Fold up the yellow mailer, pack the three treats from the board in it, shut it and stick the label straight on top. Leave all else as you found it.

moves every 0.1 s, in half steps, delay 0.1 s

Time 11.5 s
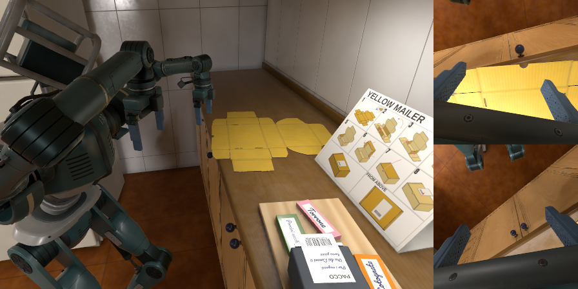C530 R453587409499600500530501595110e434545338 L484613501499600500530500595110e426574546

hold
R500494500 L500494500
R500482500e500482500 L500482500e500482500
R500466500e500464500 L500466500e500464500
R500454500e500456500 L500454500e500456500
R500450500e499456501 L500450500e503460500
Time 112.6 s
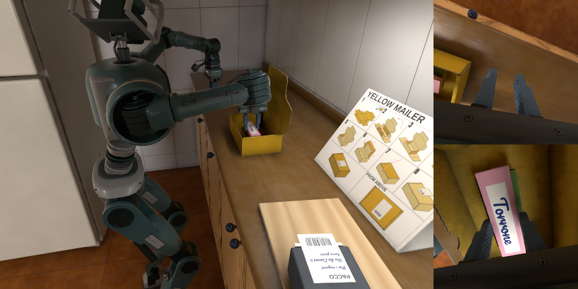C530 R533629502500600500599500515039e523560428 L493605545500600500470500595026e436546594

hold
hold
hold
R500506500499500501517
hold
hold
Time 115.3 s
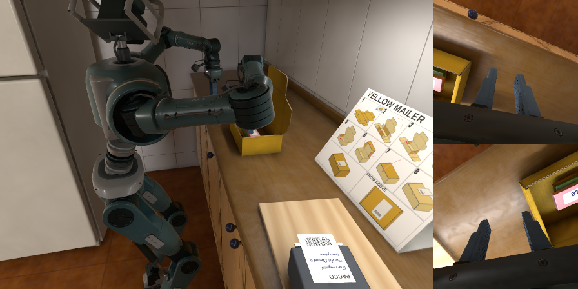C530 R525606455500600501498499600047e514555378 L493605545500600500470500595026e436546594

R491498444497450500500e472514451
R496498475500476500500e485504475
hold
hold
R500500500
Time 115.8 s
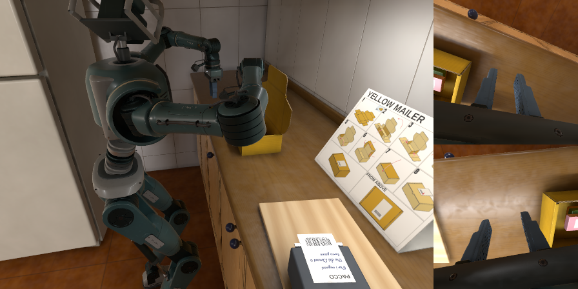C530 R524606445500600501469499595044e510557371 L493605545500600500470500595026e436546594

hold
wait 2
B498503496
B493509485
B487517472
B482524462
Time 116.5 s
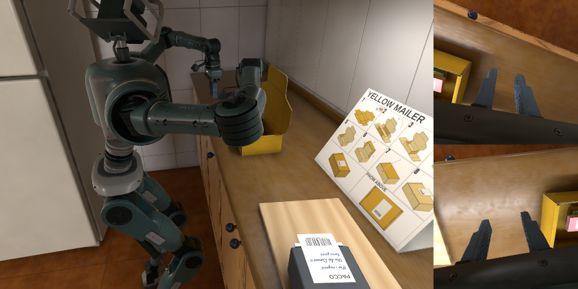C530 R521606444500600500472500596044e502557370 L493605544500600500473500596026e438546596

B480526458
B483523463
B488516475
B495507489
hold
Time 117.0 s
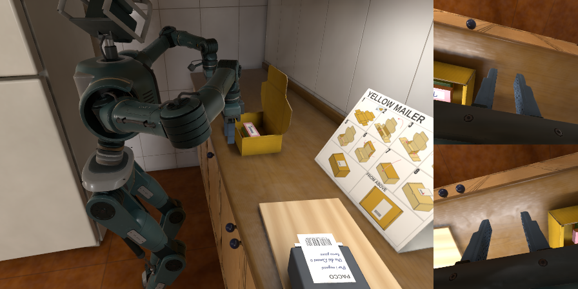C530 R506605440500600500484500599044e482557369 L491605543500600500485500599026e442546601

hold
hold
hold
hold
hold
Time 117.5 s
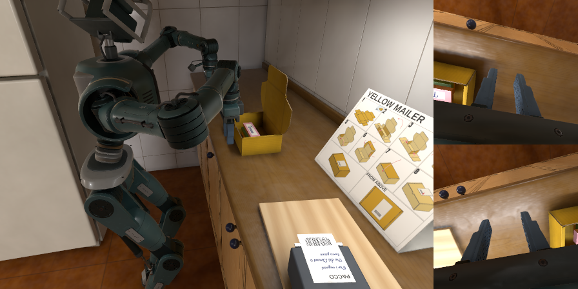C530 R506606440500600500485500599044e481557369 L491605543500600500485500599026e442546601

R526492504504528504500 L525492509496472502503
R550484510507554507500 L549484514490446505506
R560482511509564508500 L561484519489436506500
R560484511510564509500 L559484518489436506509
R559482510510564509500 L558482517489436506500e515490486
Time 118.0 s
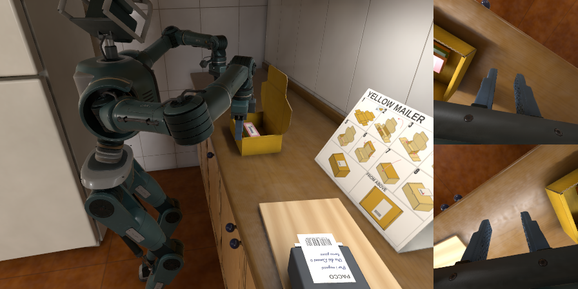C530 R518602442495600507529494596044e484556373 L503602547498600492444505583026e446546599

R560482511509564508500e514488521 L559480518489436506512
R560482511509564508500 L561480519490436505500
R560482511509564508500 L561484519490436505500
R560482511509566508500 L560484517489434506500
R563482511509564508500 L560482517489436506505
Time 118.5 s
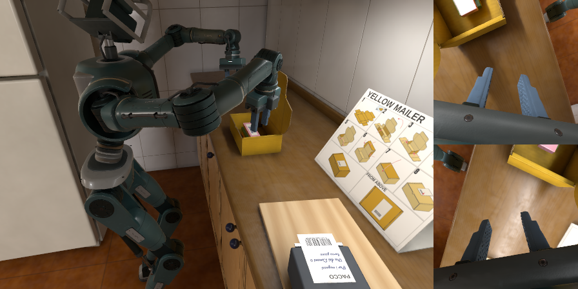C530 R534597446495598518580493560044e489554379 L519597552500598481406507533038e451545595

R564482512509564508500 L562482518490438505500
R567484515509562508500 L568484518490438505500e528494474
R575490522507554507500 L578488511492446503500e540494461
R580496531506542505500 L585494498495460503500e552500448
R563504543503522503500 L571506478496478502500
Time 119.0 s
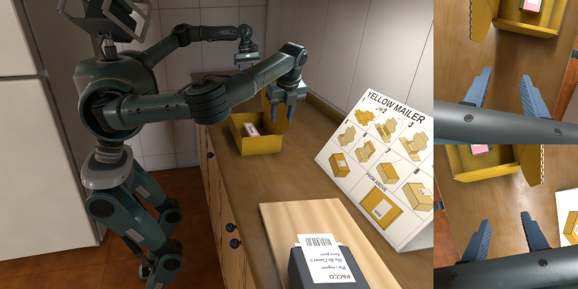C530 R554594451500597526599497511044e495553392 L539593555507597475402503482043e462544586

R537512555501506499500 L549514458499492499503
R512516559 L526516448501500499500
R496514555 L510514447
R495510533500500500500 L504510466
R498504511
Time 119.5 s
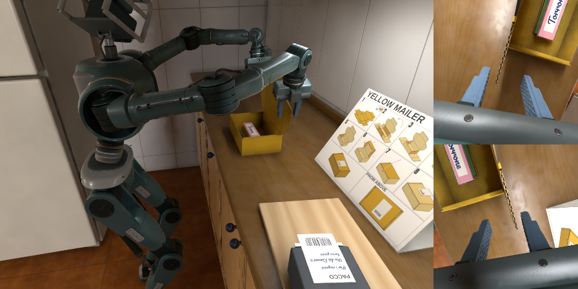C530 R558598465501596526600497508044e499554403 L547597544508597475402503479046e469546577

hold
hold
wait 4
L500498500
hold
hold
